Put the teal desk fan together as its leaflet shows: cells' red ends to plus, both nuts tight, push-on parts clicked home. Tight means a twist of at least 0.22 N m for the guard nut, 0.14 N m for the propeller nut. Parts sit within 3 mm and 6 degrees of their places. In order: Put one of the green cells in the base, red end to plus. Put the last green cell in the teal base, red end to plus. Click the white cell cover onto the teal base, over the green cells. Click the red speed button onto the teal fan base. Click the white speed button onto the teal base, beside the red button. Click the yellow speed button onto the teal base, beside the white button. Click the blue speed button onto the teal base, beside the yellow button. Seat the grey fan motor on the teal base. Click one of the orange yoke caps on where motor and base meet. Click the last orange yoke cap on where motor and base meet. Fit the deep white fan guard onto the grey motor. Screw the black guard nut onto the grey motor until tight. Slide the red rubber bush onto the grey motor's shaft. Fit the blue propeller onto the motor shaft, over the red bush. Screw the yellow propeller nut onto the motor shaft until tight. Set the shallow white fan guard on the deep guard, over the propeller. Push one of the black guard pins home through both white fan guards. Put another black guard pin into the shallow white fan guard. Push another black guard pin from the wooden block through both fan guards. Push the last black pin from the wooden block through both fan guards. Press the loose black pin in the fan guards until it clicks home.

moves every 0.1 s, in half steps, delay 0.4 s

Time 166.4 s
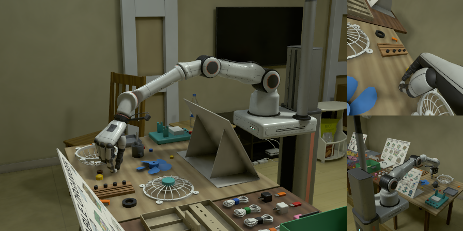C515 R438651607499600499447499415003t521549677i523582678m509563594r486559584l470558576e541555680

R560448585502492496500t501508498i501493498m500500497r500501498l500500499
R562454587502492496500t501509497i501492497m500500496r500501497l500500498
R564458589500492496500t501510497i501491497m500501496r500501497l500501497
R565466593500492496500i501490497r500501497
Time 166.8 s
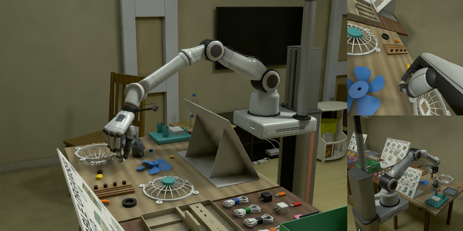C515 R447642620498600498450498413003t521549677i523583678m509563595r486559584l470558576e546536686

R565472593502490496500t502510497m500501498
R565482593502490496500r499501499
R567486595502490496500
R567492595502492496500
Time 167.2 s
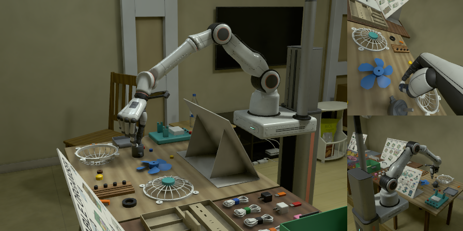C515 R462632641498600498456497410002t521549677i522582678m510564591r486560580l469559573e559514699

R567496595502492494500
R567498597502490494500
R567500595502490496500
R567500595502492496500
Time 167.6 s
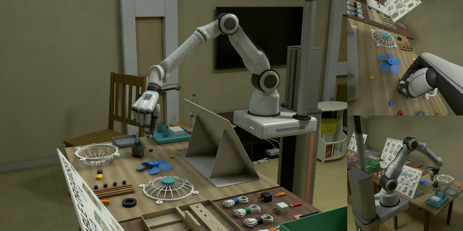C515 R476629661497600498461497408002t522550676i522582678m510564590r485561580l469559573e569504708

R567500595502492496500
R567500597502490496500
R567502597502490496500
R567504595502492494500
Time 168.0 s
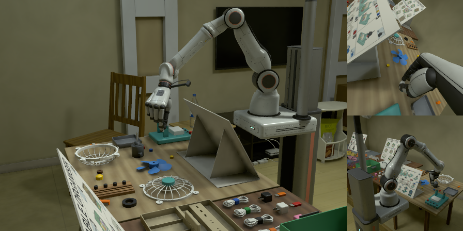C515 R488629679498600498466498406002t522550676i522582678m510564590r485561580l469559573e575500714

R567506595502492494500
R565516595502492496500
R562524589502492496500
R549540570502492496500
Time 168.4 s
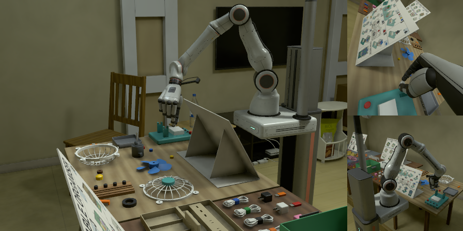C515 R504629702498600498473498404002t522550676i522582678m510564590r485561580l469559573e585496722

R532548549
R516544525
R505532508
R502516500502498498500
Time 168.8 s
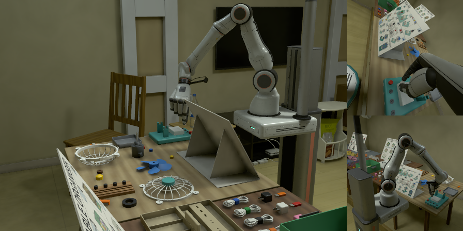C515 R517634720498600498478497402002t522550676i522582678m510564590r485561580l469559573e587496729

Rt501508498i502492497r500501499
Rt500507498
Rt500504499i500496499m500499501r500500501
R500500500i500496499m500499503r500499502l501499502
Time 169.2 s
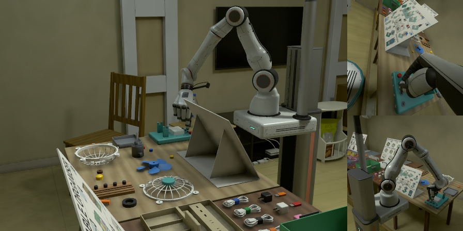C515 R519641724499600498479498402002t522550676i522582678m510564590r485561580l469559573e583498732

Rt501505499m499499504r500499503l501499503
Rr500499503l501499503
hold
hold
